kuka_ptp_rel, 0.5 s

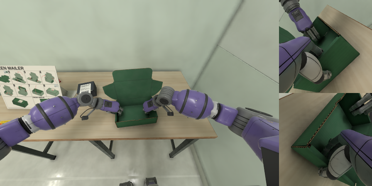R joints 49 45 -65 107 48 -62 -38, 418 -141 37, 35 -33 -88, 9 94 -32, 29, tips 15 26 124, 24 70 125, 6 69 124, -10 40 63. L joints 58 46 -74 91 100 -44 -76, 421 88 43, 22 -15 -96, 12 98 -13, 5, tips 15 -36 123, 23 -56 124, 6 -55 124, -10 -44 55. Torso joints 536. Base. Camera 84 -11 572, 68 -9 -73, -14 -99 0

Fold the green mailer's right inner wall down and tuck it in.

R: PTP_REL {A1 -2.02, A2 4.69, A3 2.04, A4 -0.39, A5 10.38, A6 10.35, A7 -9.21}
R: GRIP(8.8)
R: SET_thumb({thumb_x -0.1, thumb_y 5.6, thumb_z -1.4})
R: SET_index({index_x -0.3, index_y -4.7, index_z -1.1})
R: SET_middle({middle_x 0.2, middle_y -5.1, middle_z -1.4})
R: SET_ring({ring_x 0.0, ring_y 0.8, ring_z -2.1})
L: PTP_REL {A1 -0.01, A2 0.07, A3 0.01, A4 0.09, A5 -0.01, A6 0.03, A7 0.02}
L: GRIP(0.0)
